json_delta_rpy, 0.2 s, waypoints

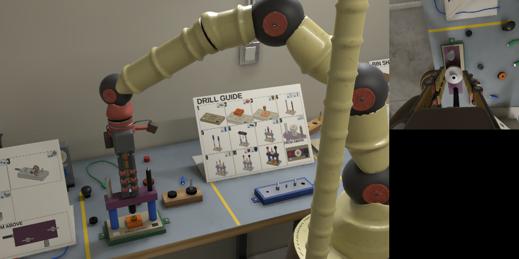R 399 495 159, -1 -1 -100, 99 -14 0, 43. Base. Camera -503 656 765, 83 -33 -44, -39 -92 -3

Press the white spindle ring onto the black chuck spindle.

{"arm": {"position": {"x": -0.8, "y": -1.8, "z": -12.0}, "rotation": {"roll": 0.2, "pitch": -0.2, "yaw": -0.3}, "grip": 0.26}, "base": {"forward": 0.0, "left": -0.3, "turn_left": 0.0}}
